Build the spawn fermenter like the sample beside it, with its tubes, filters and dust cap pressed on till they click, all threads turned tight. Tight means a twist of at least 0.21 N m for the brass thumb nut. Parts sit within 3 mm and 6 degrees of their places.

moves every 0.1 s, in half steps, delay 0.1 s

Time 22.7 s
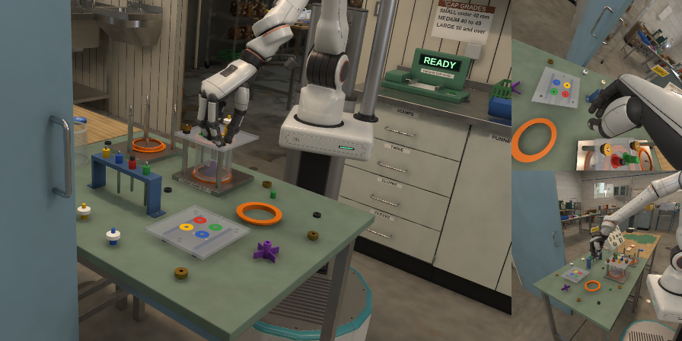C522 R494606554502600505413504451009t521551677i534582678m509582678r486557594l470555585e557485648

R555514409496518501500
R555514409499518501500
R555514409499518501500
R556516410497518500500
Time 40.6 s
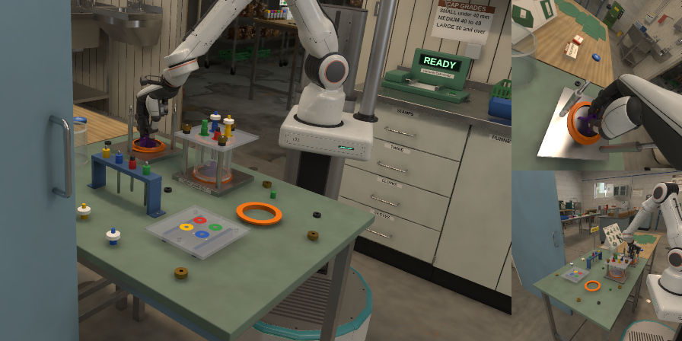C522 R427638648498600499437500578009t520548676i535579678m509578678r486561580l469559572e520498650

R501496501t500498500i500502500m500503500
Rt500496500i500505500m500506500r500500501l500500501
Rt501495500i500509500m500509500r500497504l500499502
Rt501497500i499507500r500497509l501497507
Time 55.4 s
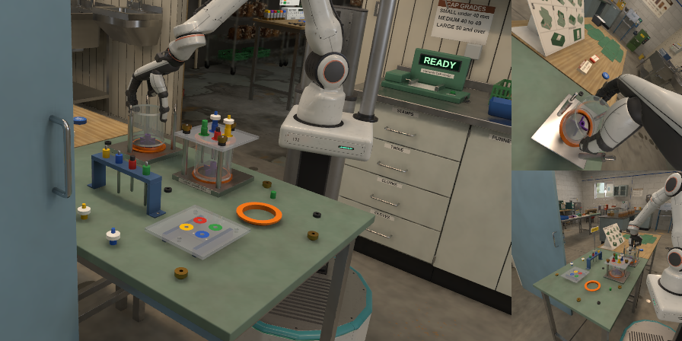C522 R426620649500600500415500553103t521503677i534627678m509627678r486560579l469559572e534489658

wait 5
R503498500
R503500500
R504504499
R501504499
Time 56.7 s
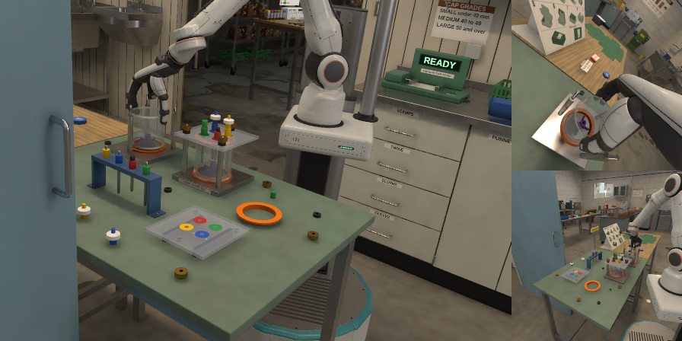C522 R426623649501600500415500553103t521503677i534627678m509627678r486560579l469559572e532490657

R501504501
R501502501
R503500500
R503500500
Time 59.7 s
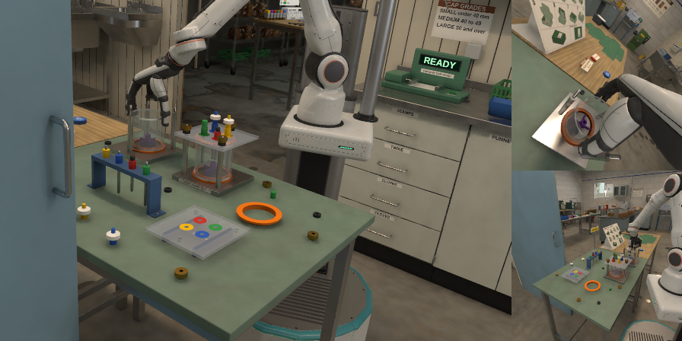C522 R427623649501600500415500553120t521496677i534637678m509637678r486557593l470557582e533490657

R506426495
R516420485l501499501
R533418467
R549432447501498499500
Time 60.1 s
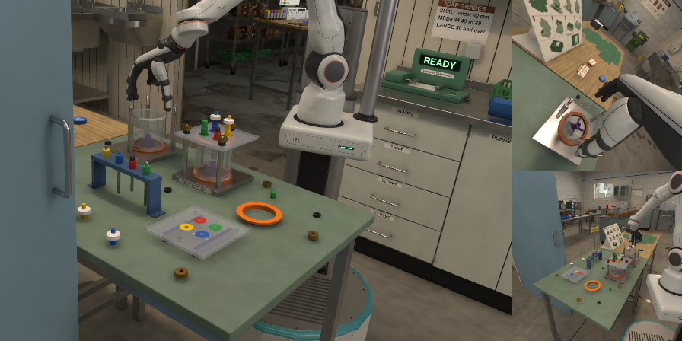C522 R428608647500600500415500553126t521493677i534640678m509640678r486557594l469556584e542487659

R564458433
R571482427500500497500
R571494424
R574498421
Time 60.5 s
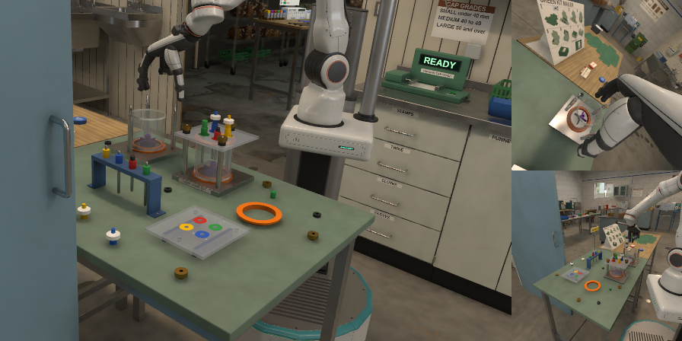C522 R442598632499600501415499553126t521493677i534640678m509640678r486557594l470555585e555484661

R574500424
R574500424
R573500422
R573498422
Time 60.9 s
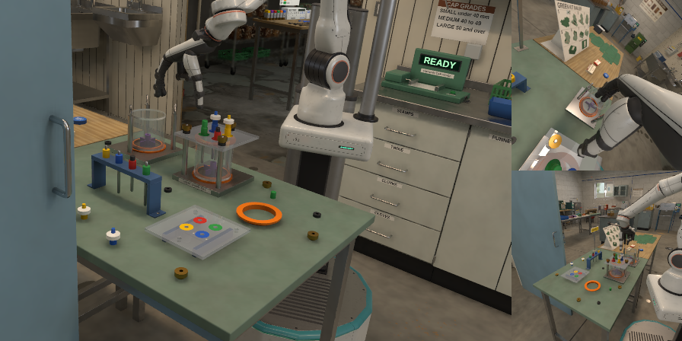C522 R456597618499600501415499553126t521493677i534640678m509640678r486557594l470555585e558484661

R574498424
R573498425
R573498422
R573498422
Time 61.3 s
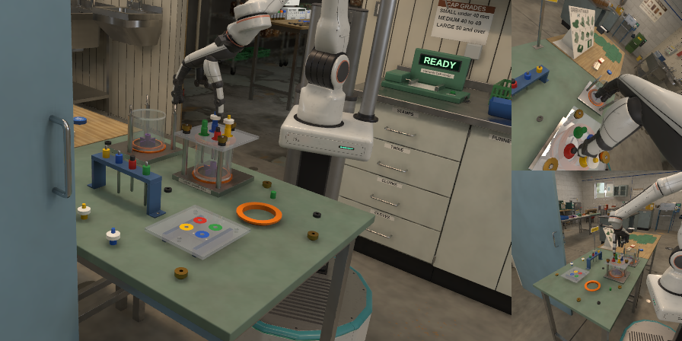C522 R474596599499600502415498553126t521493677i534640678m509640678r486557594l470555585e560484658

R571500424
R573500422
R573500422
R573498422
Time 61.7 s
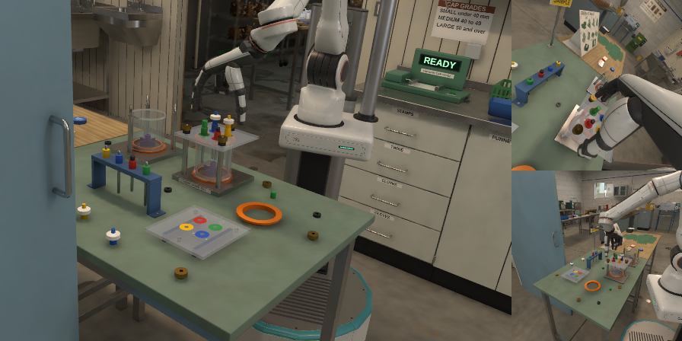C522 R487596585499600502415498553126t521493677i534640678m509640678r486557594l470555585e559484653

R571498424
R573500422
R573502422
R568512427
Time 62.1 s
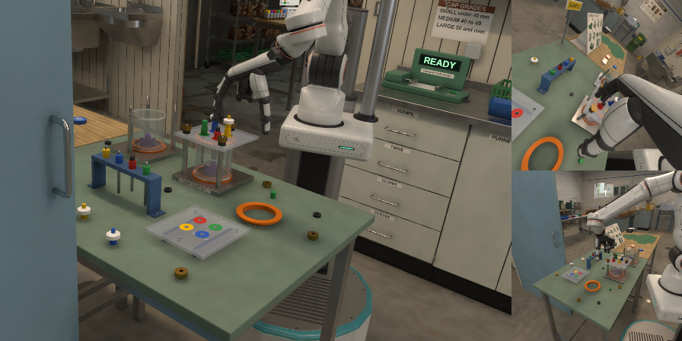C522 R505596566499600502415498553126t521493677i534640678m509640678r486557594l470555585e560487641

R565532432
R552560444
R533584465
R518598484
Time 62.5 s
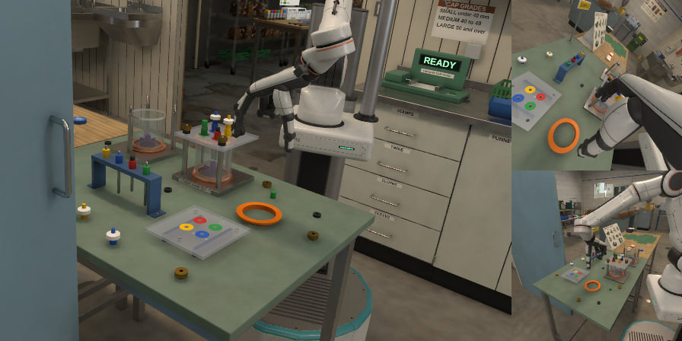C522 R518605552499600502415498553126t521493677i534640678m509640678r486557594l470555585e561493627

R506604495
R501606501
R500604503
R500596503
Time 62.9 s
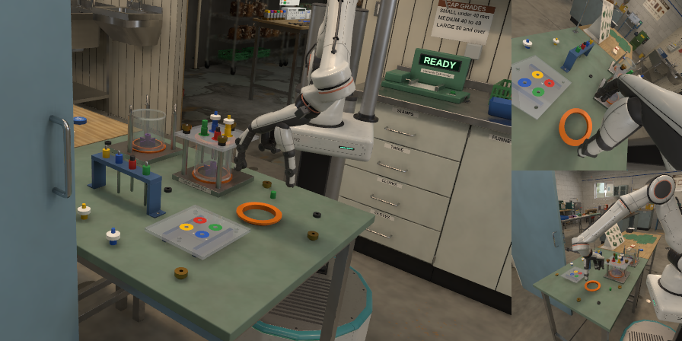C522 R519628551500600502415499553126t521493677i534640678m509640678r486557594l470555585e560499616

R498580504
R498556504
R500522503
hold
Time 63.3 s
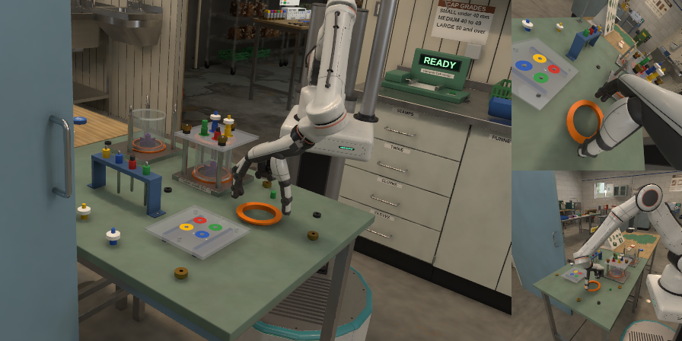C522 R519643551500600502415499553126t521493677i534640678m509640678r486557594l470555585e559504609

R499498501
R499500501
hold
hold
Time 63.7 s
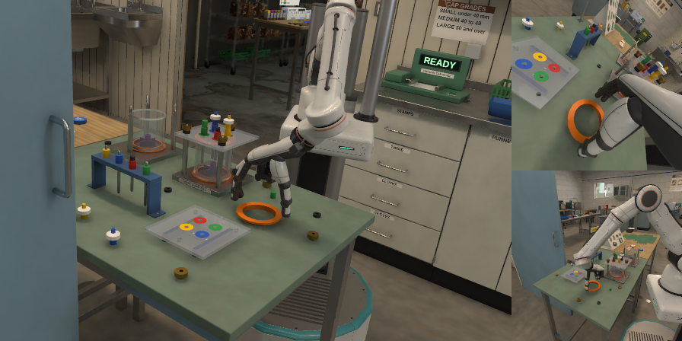C522 R519643551500600501415500552126t521493677i534640678m509640678r486557594l470555585e559504609

hold
hold
hold
R497498503
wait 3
R500500503t500496500i500504500m500505500
R499504501
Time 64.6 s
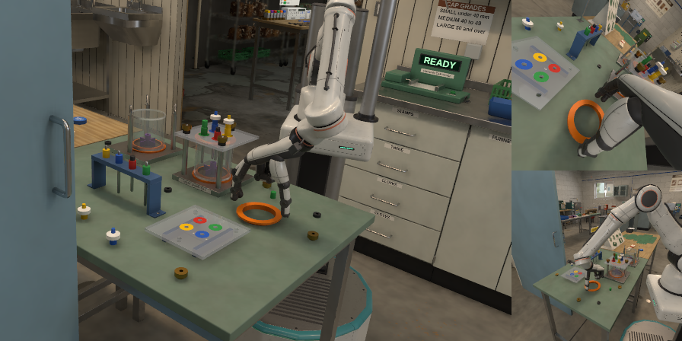C522 R519643551500600501415500552128t521492677i534641678m509641678r486557594l470555585e559504609

R500508500
R500510500
R500510500
R499510501
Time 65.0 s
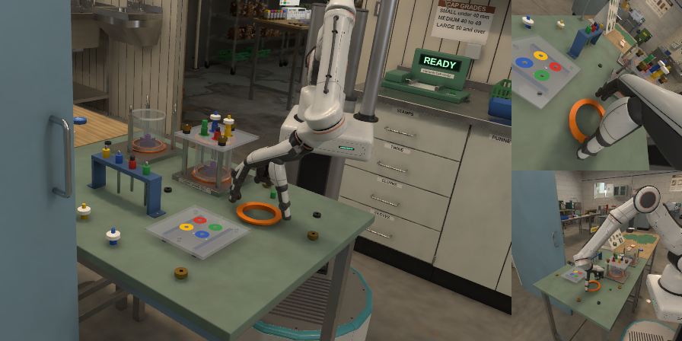C522 R519645551500600501415500553134t521489677i534644678m509644678r486557594l470555585e558506608

R499510501
R500508503
R500508503
R500510503
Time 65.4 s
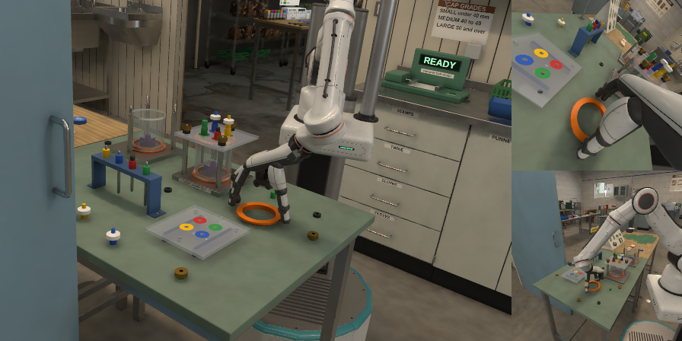C522 R519647551500600501415500553134t521489677i534644678m509644678r486557594l470555585e558507607

R499508501
hold
hold
hold
Rt500504500i500495500m500495500
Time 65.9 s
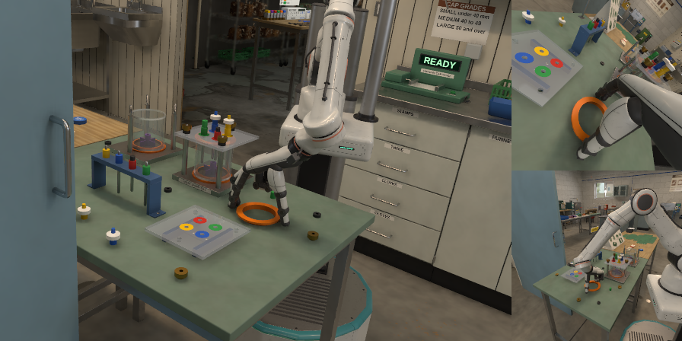C522 R519649551500600501415500552134t521489677i534644678m509644678r486557594l470555585e558507606

hold
Rt500504500i500496500m500495500
Rt500504500i500496500m500495500
Rt500504500i500496500m500495500
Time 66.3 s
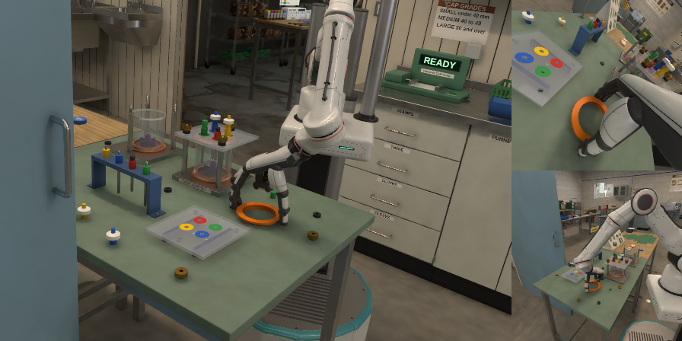C522 R519649551500600501415500552122t521495677i534638678m509638678r486557594l470555585e558507606

Rt500504500i500496500m500495500
Rt500504500i500496500m500495500
Rt500499500i500496500m500495500
Rt500502500i500501500m500499500
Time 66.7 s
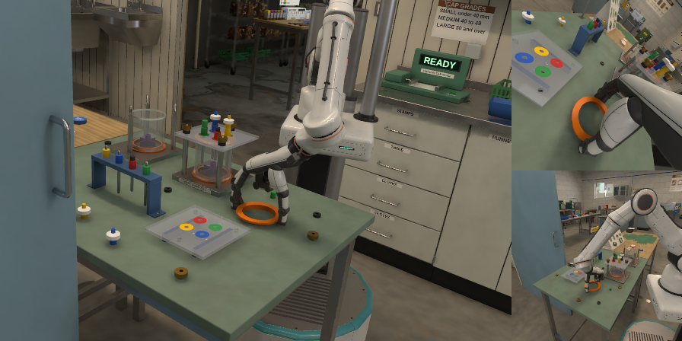C522 R519649551500600501415500552115t521497677i534633678m509633678r486557594l470555585e558507606

Rt500509501i500499500m500498500r500500497l500500498
Rt500517502i500496501m500496500r500500496l501500496
Rt500516502i500493501m500493500r500500496
Rt500515501i499492501m500491500r500500496l501501496
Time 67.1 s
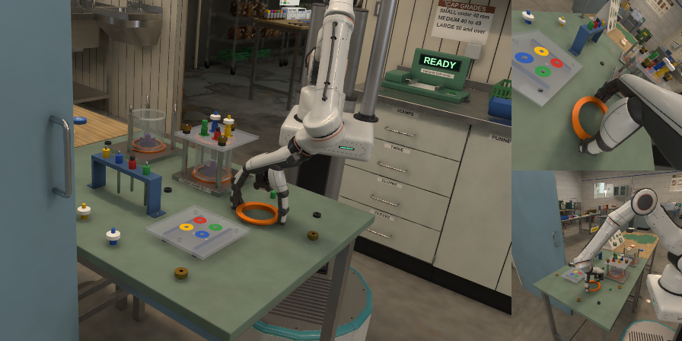C522 R519649551500600501415500552113t521500677i534634678m509634678r486557590l470555581e558507606

Rr500500496l501501496
Rr500500496
Rr499501496l500501497
Rr499501496l500501497
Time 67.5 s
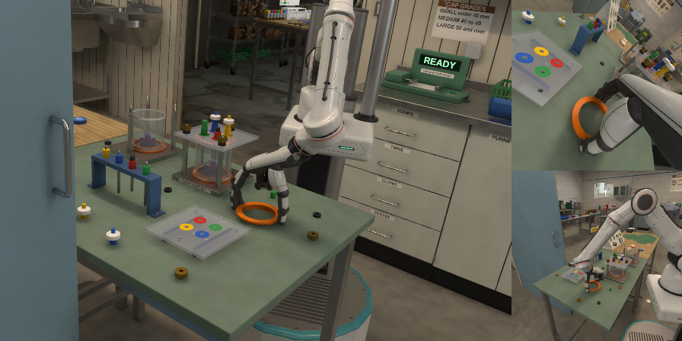C522 R519649551500600501415500552112t521500677i534633678m509633678r486557585l470557577e558507606

R501488501
R501470501r500501497l500501497
R500448503
R499432501
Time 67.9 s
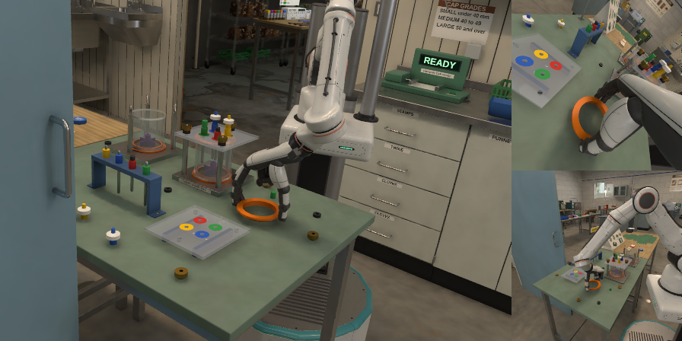C522 R519643551500600501415500552112t521500677i534633678m509633678r486558581l469558573e559504609

R499418501r500502498l500501499
R499404501
R500398503
R501396501r499502499
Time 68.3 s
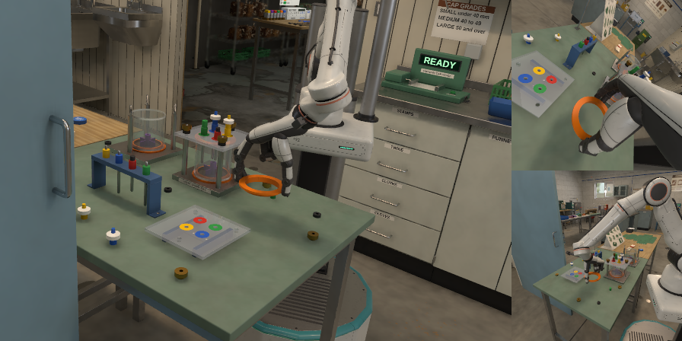C522 R519623551500600501415500552112t521500677i534633678m509633678r486560580l469559572e560497620

R500396503
R497396506
R487402515
R472410531
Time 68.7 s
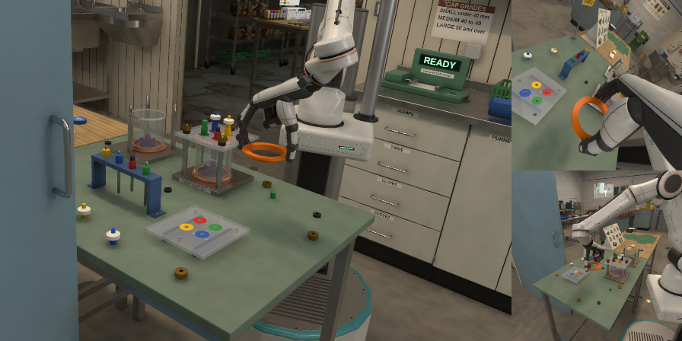C522 R518601552500600501415500552112t521500677i534633678m509633678r486561579l469559572e561491631

R453430549
R439458564
R432480573
R430494578
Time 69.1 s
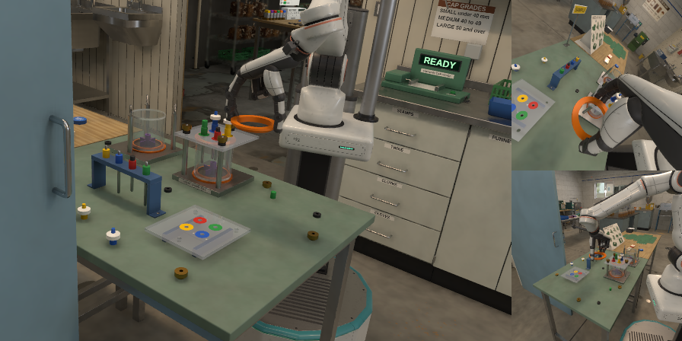C522 R505590564501600500415501552112t521499677i534633678m509633678r486561579l469559572e560486644

R430500578
R429502579
R429500579
R427500577
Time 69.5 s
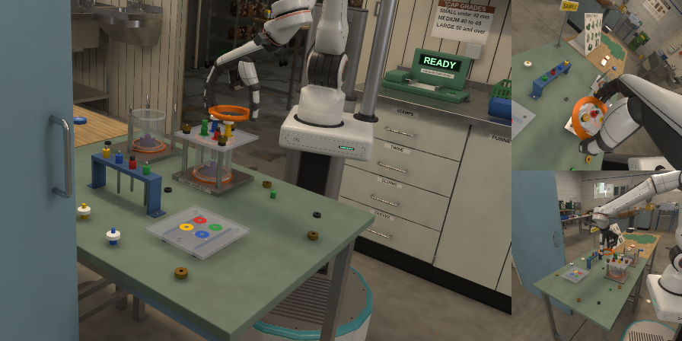C522 R490591581502600500415501552112t521499677i534633678m509633678r486561579l469559572e560484654

R429500576
R430502578
R430500578
R429500576
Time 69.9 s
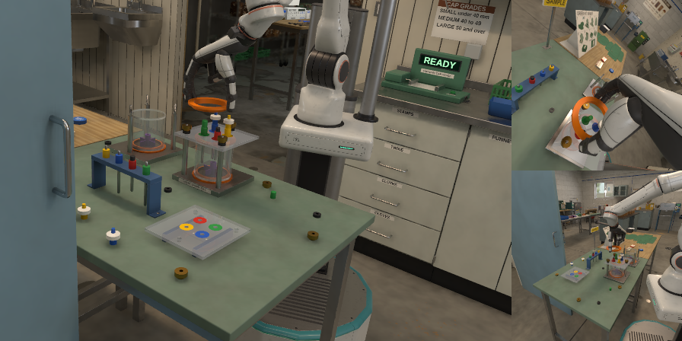C522 R475591598502600500415501552112t521500677i534633678m509633678r486561579l469559572e561483660

R427500577
R427502577
R429500576
R429500576
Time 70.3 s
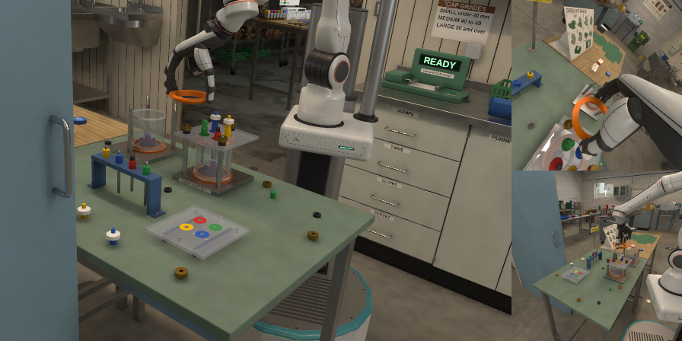C522 R459591614502600500415502552112t521500677i534633678m509633678r486561579l469559572e561483662

R429500576
R429500576
R429502576
R427502577
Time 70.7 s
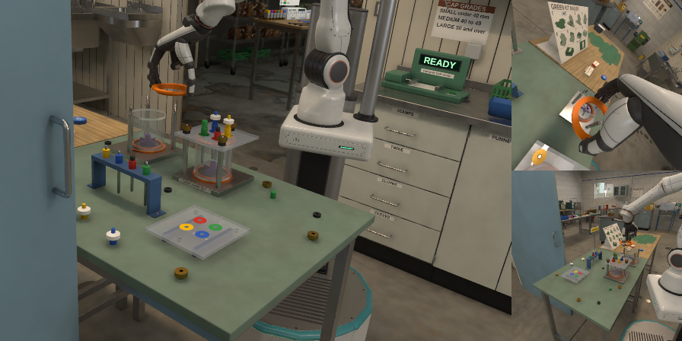C522 R444591631502600500415502552112t521500677i534633678m509633678r486561579l469559572e557484662

R429510576
R432526571
R445552558
R461576541
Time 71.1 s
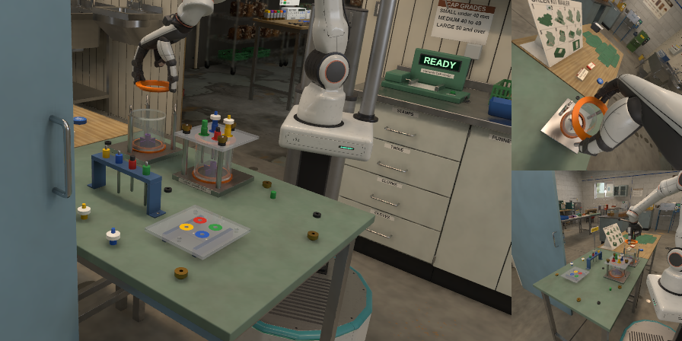C522 R429597646502600500415502552112t521500677i534633678m509633678r486561579l469559572e547485661

R478586523
R491580508
R499556501
R503526500
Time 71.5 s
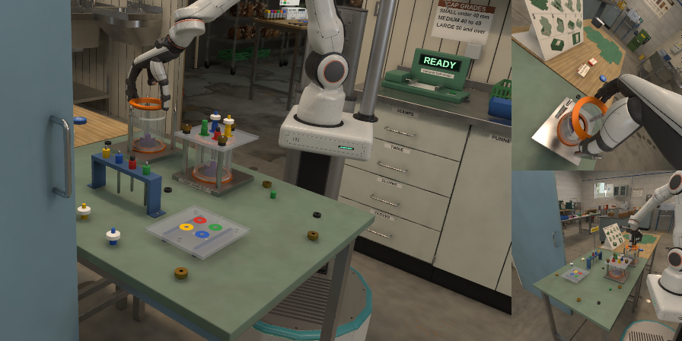C522 R426613649502600500415501552112t521500677i534633678m509633678r486561579l469559572e537488659

hold
hold
hold
hold
hold
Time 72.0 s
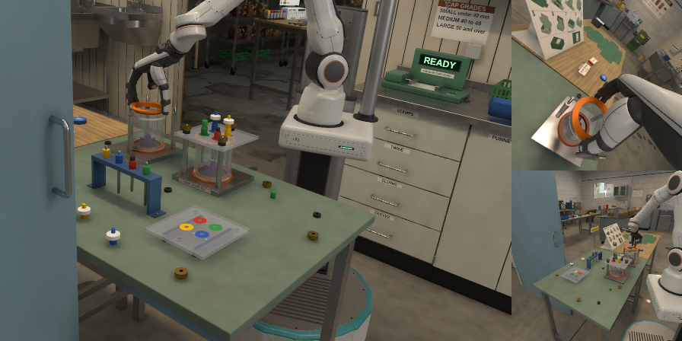C522 R426614649501600501415500552112t521500677i534633678m509633678r486561579l469559572e537488659

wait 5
R503498497
hold
hold
hold
R503502500
R501504499
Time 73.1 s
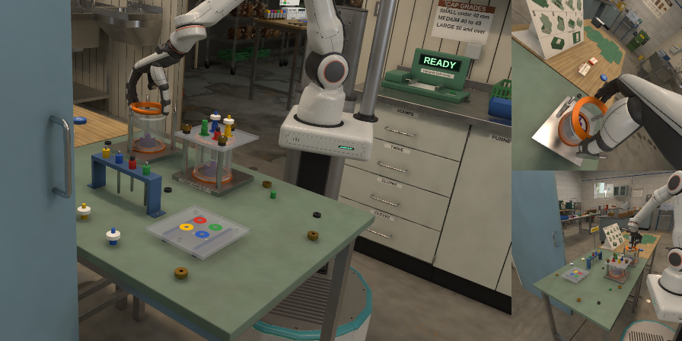C522 R427614648501600501415500552112t521500677i534633678m509633678r486561579l469559572e537488658

R501508499
R501508499
R503508500
R503506500
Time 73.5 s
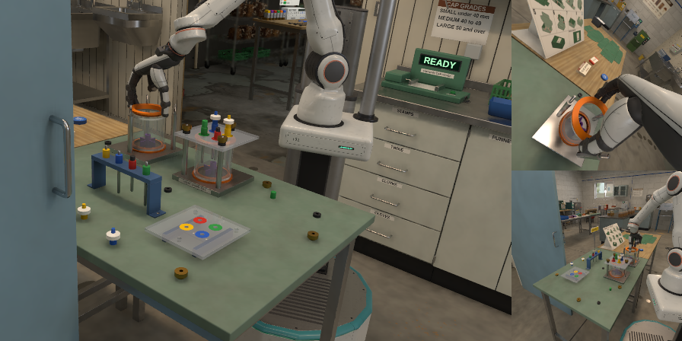C522 R427616648501600501415500552112t521500677i534633678m509633678r486561579l469559572e536489658

R503508500
R501508499
R501506499
R501504499
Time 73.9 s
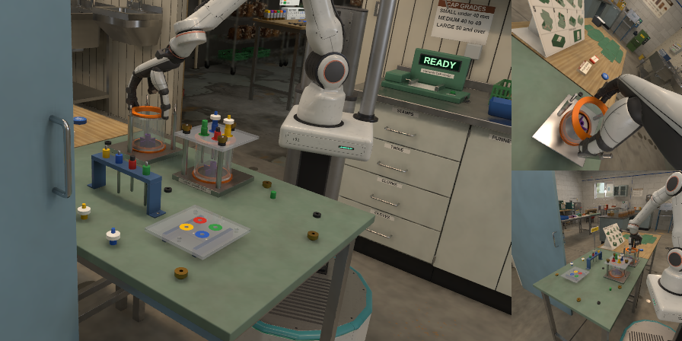C522 R427618648501600501415501553112t521500677i534633678m509633678r486561579l469559572e535489658

R501502501
R501502501
R503504500
hold
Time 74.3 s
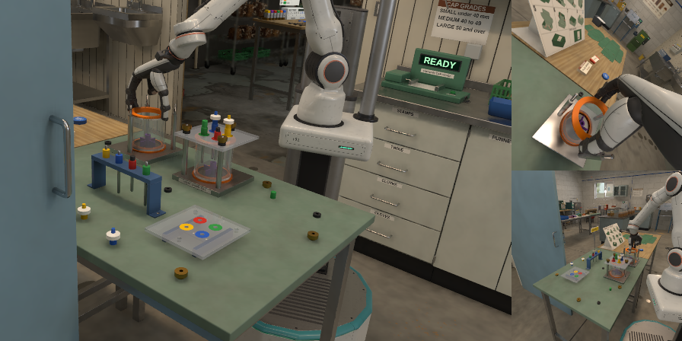C522 R427619648501600501415500552112t521500677i534633678m509633678r486561579l469559572e535489658

R503498500
hold
hold
hold
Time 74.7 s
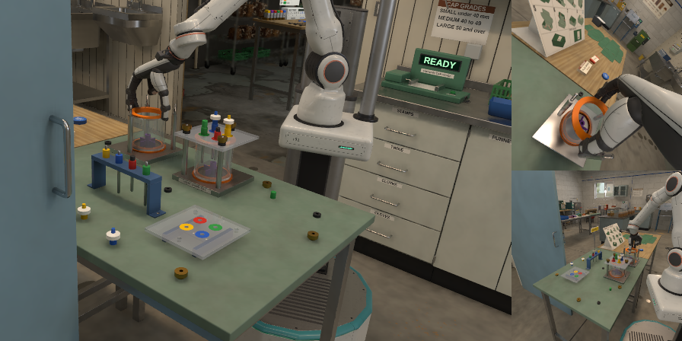C522 R427619648501600501415500552112t521499677i534633678m509633678r486561579l469559572e535489658

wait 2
Rt501507501i500496500m500496500
R501496499t500499500i500499500m500499500
Ri500501500m500501500
Rt500499500i500502500m500502500
R501496501t500499500i500503500m500503500
Rt500498500i500503500m500503500
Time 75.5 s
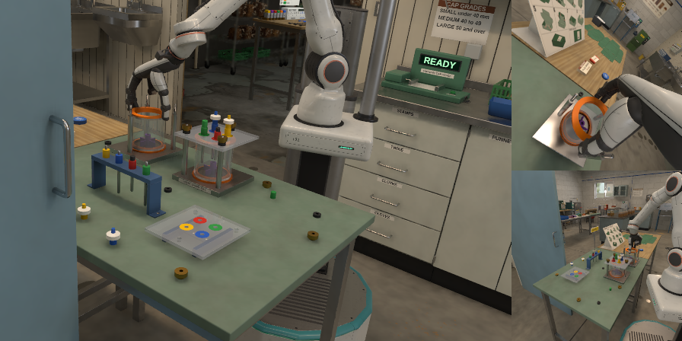C522 R427618648501600501415500553117t521497677i534635678m509635678r486561579l469559572e535489658

Rt500495500i500505500m500506500r500498505l501498504
Rt500496500l500498504
Rr500497509l501497508
R501496499i500501500r500499506l500499505
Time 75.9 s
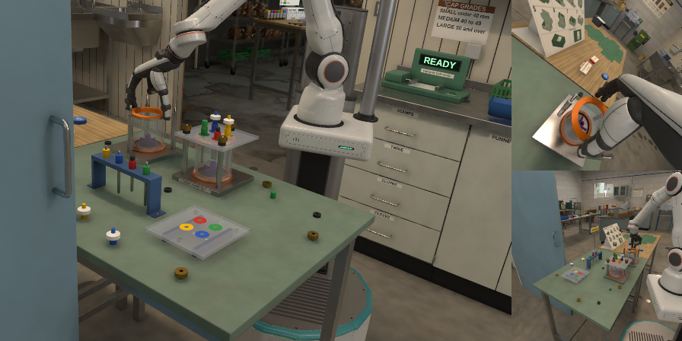C522 R427618648501600501415500552127t521492677i534640678m509641678r486559585l469557577e535489658

R501480499r500500505l501500504
R503460500r500500503l501500502
R503442500r500500503l501500502
R503438500l500500502
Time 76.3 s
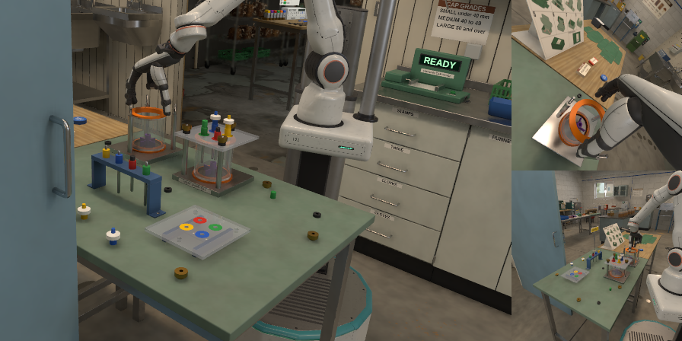C522 R427611648501600501415500553128t521492677i534641678m509641678r486558591l469556582e539487659

R501458499r500499502l500500502
R501486499r500499502
Rl501499501
hold
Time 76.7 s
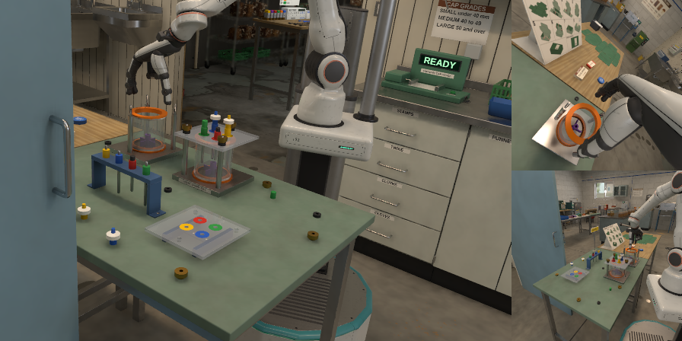C522 R427605648501600501415500552128t521492677i534641678m509641678r486557594l469556584e542487660

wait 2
Rt500498500i500503499m500501500
Rt500487496i499515493m499509496r500500508l501500502
Rt500472489i497524487m498520490r497515539l501499521
Rt501463478i497536474m498529482r494564563l495529557
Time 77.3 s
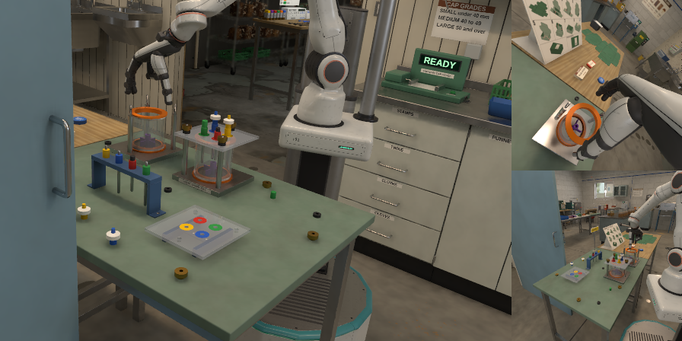C522 R427606648501600501415500552136t521478673i533655671m508651673r486558608l471554591e542487660

Rt500470479i497525479m498528480r492606546l488589553
Rt498483484i498515486m498524481r495607508l485617510
Rt499491490i499507493r503564486l490585479
Rt500498495l499535476
